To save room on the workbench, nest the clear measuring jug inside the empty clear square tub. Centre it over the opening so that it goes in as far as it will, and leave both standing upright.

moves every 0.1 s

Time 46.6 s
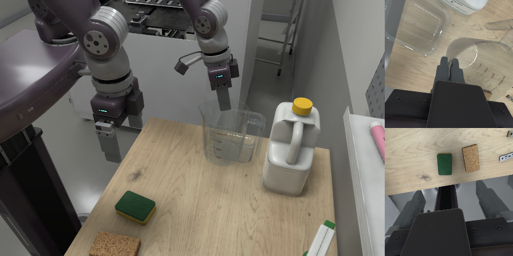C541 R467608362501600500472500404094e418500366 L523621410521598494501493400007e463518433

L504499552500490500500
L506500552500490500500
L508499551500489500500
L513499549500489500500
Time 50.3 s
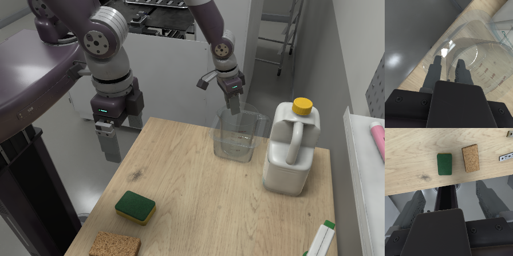C541 R467608362501600500472500404094e418500366 L535652444521598499528493404036e480540450

hold
L498496500500500500540
L496485500500500500540
L493473500500500500528
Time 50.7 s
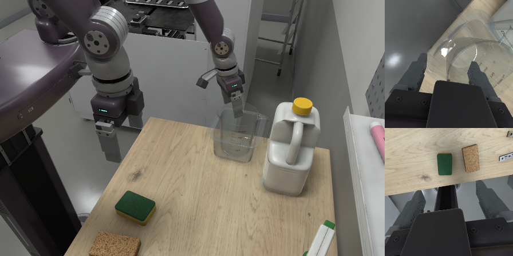C541 R467608362501600500472500404094e418500366 L534649444521598499528493404076e479538450

L491463500
L492456500
L492450500
L493449500
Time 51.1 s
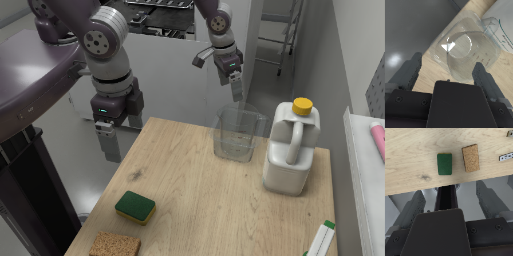C541 R467608362501600500472500404094e418500366 L531631444522598499528493404094e471523451

L494457500
L496469500
L498483499
hold
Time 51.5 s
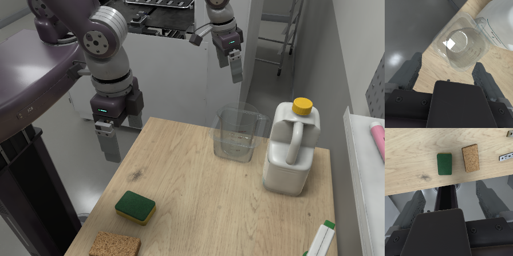C541 R467608362501600500472500404094e418500366 L530617444521598499528493404094e465515452

L499499500
hold
hold
hold
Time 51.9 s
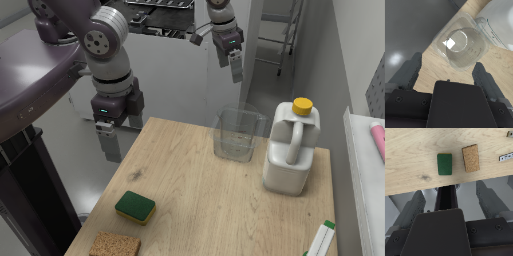C541 R467608362501600500472500404094e418500366 L530617444521598499528493404094e465515452

L498498500
L498498500
hold
hold
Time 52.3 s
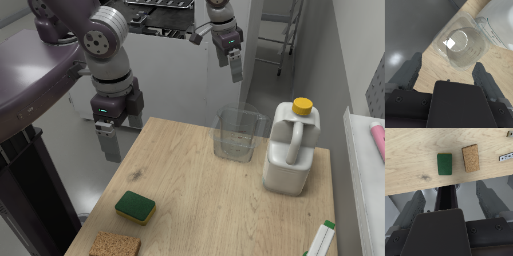C541 R467608362501600500472500404094e418500366 L530617444521598499528493404094e465515452

hold
hold
hold
hold
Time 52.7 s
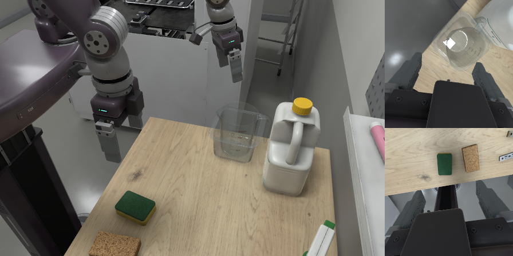C541 R467608362501600500472500404094e418500366 L530617444521598499528493404094e465515452

hold
hold
hold
hold
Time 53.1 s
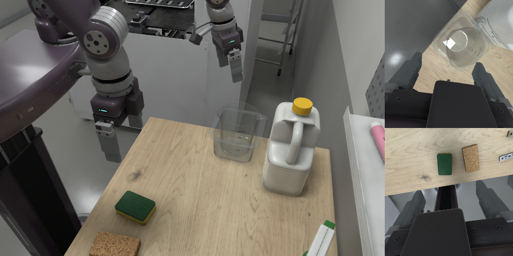C541 R467608362501600500472500404094e418500366 L530617444521598499528493404094e465515452

done
